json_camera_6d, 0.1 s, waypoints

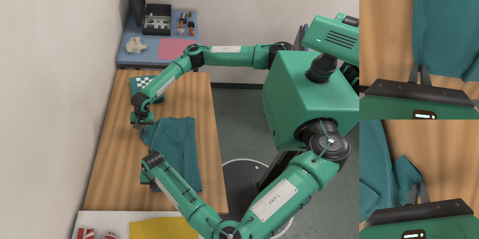R -187 56 1234, -6 65 76, -100 -3 -6, 9. L -106 293 1038, -5 64 76, 100 3 4, 9. Base. Camera 999, 5 -65 -76
{"right": {"position": [-0.187, 0.056, 1.234], "rotation": [0.017, 0.758, -0.652, -0.998, -0.026, -0.057], "gripper": 0.009}, "left": {"position": [-0.106, 0.293, 1.038], "rotation": [-0.004, -0.764, 0.646, 0.999, 0.031, 0.043], "gripper": 0.009}, "base": [0.000, 0.000, 0.000]}

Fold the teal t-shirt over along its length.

{"right": {"position": [-0.187, 0.059, 1.237], "rotation": [0.016, 0.759, -0.651, -0.998, -0.025, -0.054], "gripper": 0.006}, "left": {"position": [-0.102, 0.295, 1.040], "rotation": [-0.006, -0.762, 0.648, 0.999, 0.028, 0.042], "gripper": 0.006}, "base": [0.000, 0.000, 0.000]}
